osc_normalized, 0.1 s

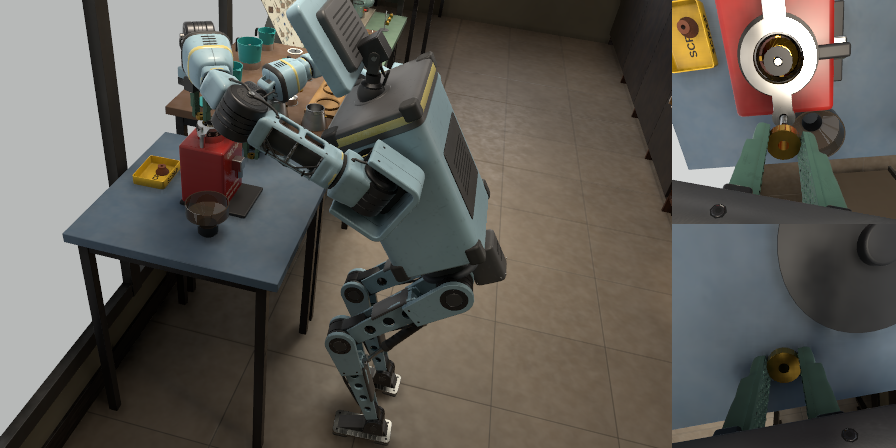R 535 -250 775, 0 1 -100, 100 0 0, 26. L 567 60 1059, 0 1 -100, -95 32 0, 26. Base. Camera -56 1448 1837, 13 -79 -59, -97 -23 9

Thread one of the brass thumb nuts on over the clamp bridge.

[0.000, 0.000, 0.000, 0.000, 0.000, 0.000, 1.00, -0.001, 0.002, -0.044, 0.000, 0.000, 0.074, 1.00, 0.000, 0.000, 0.000]
